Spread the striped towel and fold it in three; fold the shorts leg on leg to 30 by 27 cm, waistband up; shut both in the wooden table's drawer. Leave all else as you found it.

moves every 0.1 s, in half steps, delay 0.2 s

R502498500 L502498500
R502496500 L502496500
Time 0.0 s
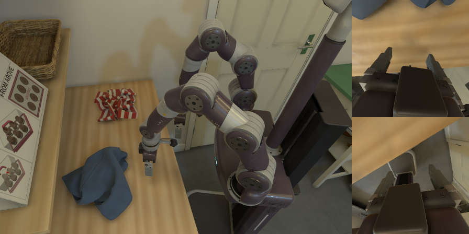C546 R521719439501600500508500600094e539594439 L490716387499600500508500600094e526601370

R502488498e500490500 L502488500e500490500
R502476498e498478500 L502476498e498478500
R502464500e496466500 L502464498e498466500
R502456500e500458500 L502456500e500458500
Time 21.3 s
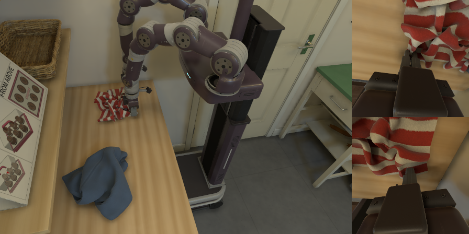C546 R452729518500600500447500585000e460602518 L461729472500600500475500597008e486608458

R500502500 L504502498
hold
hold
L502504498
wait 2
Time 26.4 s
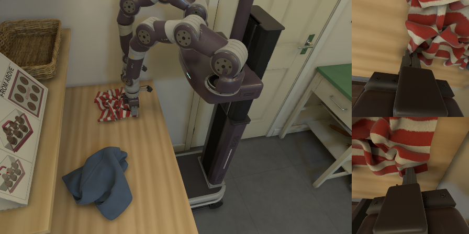C546 R452729518500600500447500585000e460602518 L462725470500600500475500597008e486604457

L518492468
L520496464
L520496460
L522496454
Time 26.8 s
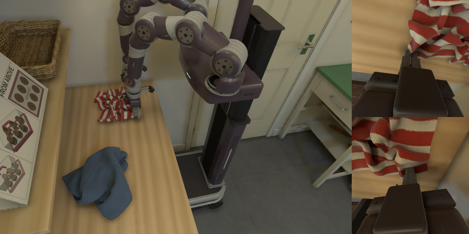C546 R452729518500600500447500585000e460602518 L465722464500600500475500597008e486599454

L522496450
L524498448
L526498444
L526498440
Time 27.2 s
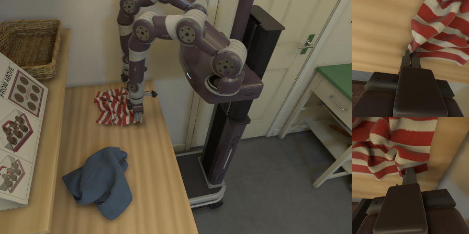C546 R452729518500600500447500585000e460602518 L469721454500600500475500597008e484596449

L524498442
L522500448
L520500458
L514498470
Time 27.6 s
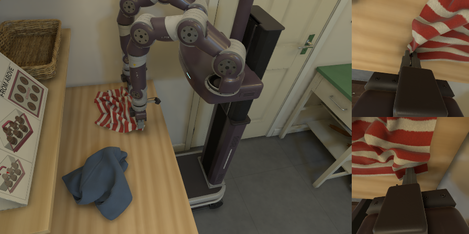C546 R452729518500600500447500585000e460602518 L473721442500600500475500597008e483595440

R502500500 L508498484
Le526504490
Le526504494
Le526504496
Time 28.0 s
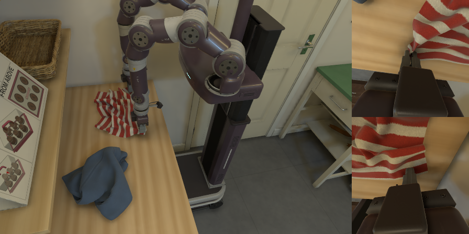C546 R452729518500600500447500585000e460602518 L476721437500600500475500597008e482594435

hold
hold
R502494500
R502490500500502500500
R502486498500506500500
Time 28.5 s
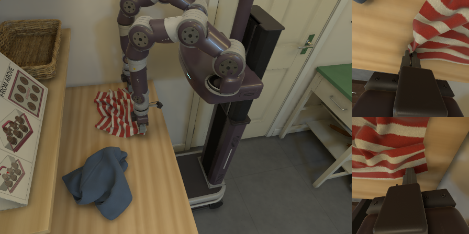C546 R452729518500600500447500585000e460602518 L476721437500600500475500597008e482594435

R504482496500508500510
R504484496500508502509
R504488494500510502540
R504494490500514500500
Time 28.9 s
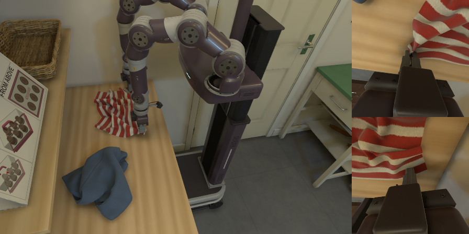C546 R452727518500600500450500586006e460600518 L475721437500600500475500597008e482594435

R502496486500514500540
R504498488500512500518
R502498490500510500500
R504498494
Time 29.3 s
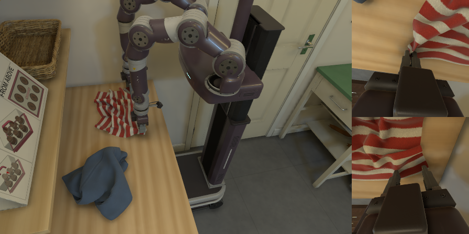C546 R452726516500600500458500591063e461598516 L476721437500600500475500597008e482594435

hold
hold
hold
R500500506500488500500
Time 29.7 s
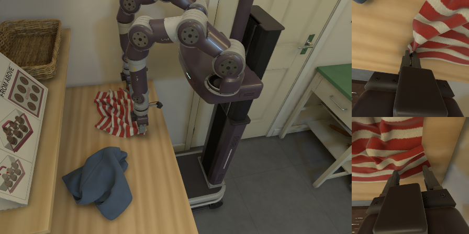C546 R452725515500600500462500592064e461598515 L476721437500600500475500597008e482594435

R498502512500476500500
R496502516500472500500
R496502516502474500500
R498502510502484500500
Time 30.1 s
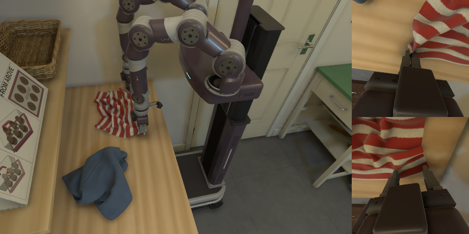C546 R451726517500600500452500588064e460599516 L476721437500600500475500597008e482594435

hold
hold
hold
R502498500
